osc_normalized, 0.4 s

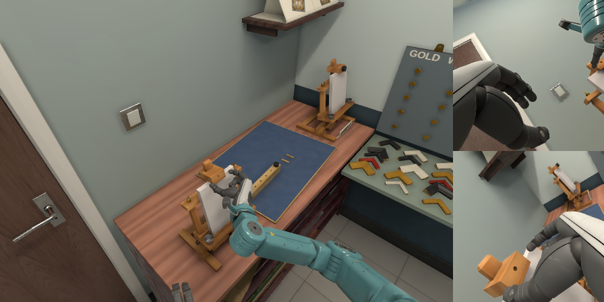R 555 -475 1118, 94 -29 -16, -29 -96 0, 42, tips 15 8 125, 15 85 126, 6 44 66. L 472 -150 1077, 70 -58 -42, -32 27 -91, 40, tips 15 -19 124, 24 -74 125, 6 -75 125. Base. Camera 243 -1 1696, 40 -66 -64, -87 -48 -6

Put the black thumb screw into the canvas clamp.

[-0.059, 0.017, 0.007, 0.000, 0.000, 0.000, 0.10, 0.000, 0.000, 0.000, 0.000, 0.000, 0.000, 0.000, -0.004, 0.030, 0.000, 0.000, 0.000, 0.000, 0.000, 0.000, 0.16, 0.000, 0.000, 0.000, 0.000, 0.000, 0.000, 0.000, 0.000, 0.000, 0.000, 0.000, 0.000]
